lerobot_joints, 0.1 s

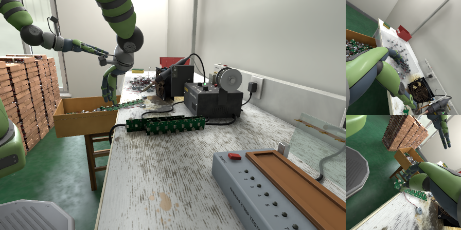R joints 40 11 25 132 30 34 -122, 444 -261 33, 11 2 -99, 21 98 5, 44, tips 18 51 144, 24 110 144, 6 110 144. L joints -40 21 -12 140 20 -48 62, 564 -33 195, 52 -80 -29, -81 -57 12, 118, tips 15 27 141, 23 -110 144, 6 -110 144. Torso joints 301. Camera -37 -829 246, 78 53 -33, 56 -83 2
{"right_j1.pos": 40.2, "right_j2.pos": 10.9, "right_j3.pos": 25.3, "right_j4.pos": 132.4, "right_j5.pos": 29.8, "right_j6.pos": 33.7, "right_j7.pos": -122.2, "right_grip.pos": 38, "right_thumb_x.pos": 17.7, "right_thumb_y.pos": 51.0, "right_thumb_z.pos": 144.4, "right_index_x.pos": 23.6, "right_index_y.pos": 110.1, "right_index_z.pos": 144.1, "right_middle_x.pos": 6.2, "right_middle_y.pos": 110.5, "right_middle_z.pos": 143.7, "left_j1.pos": -39.8, "left_j2.pos": 20.8, "left_j3.pos": -11.8, "left_j4.pos": 140.1, "left_j5.pos": 20.3, "left_j6.pos": -47.6, "left_j7.pos": 61.9, "left_grip.pos": 100, "left_thumb_x.pos": 15.1, "left_thumb_y.pos": 27.5, "left_thumb_z.pos": 140.9, "left_index_x.pos": 23.2, "left_index_y.pos": -110.2, "left_index_z.pos": 143.8, "left_middle_x.pos": 6.1, "left_middle_y.pos": -110.3, "left_middle_z.pos": 143.7, "t1.pos": 300.9}

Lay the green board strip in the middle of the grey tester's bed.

{"right_j1.pos": 40.5, "right_j2.pos": 11.4, "right_j3.pos": 25.3, "right_j4.pos": 131.9, "right_j5.pos": 29.9, "right_j6.pos": 34.7, "right_j7.pos": -122.7, "right_grip.pos": 38, "right_thumb_x.pos": 17.5, "right_thumb_y.pos": 50.6, "right_thumb_z.pos": 144.6, "right_index_x.pos": 23.7, "right_index_y.pos": 110.1, "right_index_z.pos": 144.1, "right_middle_x.pos": 6.2, "right_middle_y.pos": 110.4, "right_middle_z.pos": 143.8, "left_j1.pos": -39.8, "left_j2.pos": 20.8, "left_j3.pos": -11.8, "left_j4.pos": 140.1, "left_j5.pos": 20.3, "left_j6.pos": -47.6, "left_j7.pos": 61.9, "left_grip.pos": 100, "left_thumb_x.pos": 15.1, "left_thumb_y.pos": 27.5, "left_thumb_z.pos": 140.9, "left_index_x.pos": 23.2, "left_index_y.pos": -110.2, "left_index_z.pos": 143.8, "left_middle_x.pos": 6.1, "left_middle_y.pos": -110.3, "left_middle_z.pos": 143.7, "t1.pos": 300.9}
